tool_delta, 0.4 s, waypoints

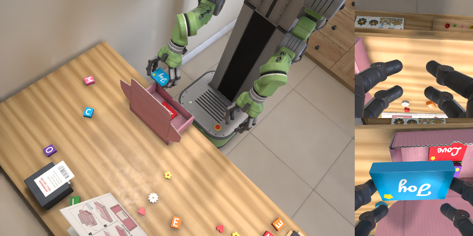R 54 978 665, -29 91 -30, 71 0 -70, 82, tips 19 -50 146, 18 49 146, -18 42 146, -18 -42 147. L 339 950 469, -21 95 -22, 72 0 -70, 28, tips 18 22 147, 18 -22 146, -18 -22 146, -18 22 146. Base. Camera 1140, 11 89 45, 99 -13 0

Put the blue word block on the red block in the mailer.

R505576549500500499484t500502500i500497500m500500500r500500500 L499501501500500500501t500500500i500500500m500500500r500500500 B500500500
